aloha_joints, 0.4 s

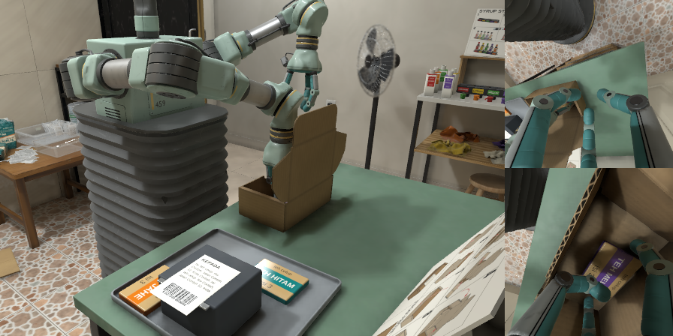R joints 101 10 -112 94 123 -82 107, 479 2 21, 0 0 -100, 100 -5 0, 98, tips 0 21 109, 65 37 148, -65 37 148. L joints 128 49 -111 119 145 -94 12, 407 203 206, 2 -14 -99, -17 97 -14, 29, tips 0 23 147, 19 -11 147, -20 -11 147. Torso joints 293. Base. Camera 949 -736 454, -56 74 -38, 80 60 1
[2.233, 0.854, -1.945, 2.075, 2.537, -1.634, 0.215, 0.21, 0.000, 0.023, 0.147, 0.019, -0.011, 0.147, -0.020, -0.011, 0.147, 1.756, 0.169, -1.959, 1.638, 2.144, -1.434, 1.860, 0.69, 0.000, 0.021, 0.109, 0.065, 0.037, 0.148, -0.065, 0.037, 0.148, 0.293, 0.000, 0.000, 0.000]

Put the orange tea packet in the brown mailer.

[2.234, 0.854, -1.945, 2.077, 2.537, -1.634, 0.216, 0.21, 0.000, 0.023, 0.147, 0.020, -0.011, 0.147, -0.021, -0.011, 0.147, 1.879, 0.196, -1.927, 1.672, 2.284, -1.500, 1.860, 0.70, 0.000, 0.021, 0.110, 0.066, 0.038, 0.147, -0.066, 0.038, 0.147, 0.293, 0.000, 0.000, 0.000]
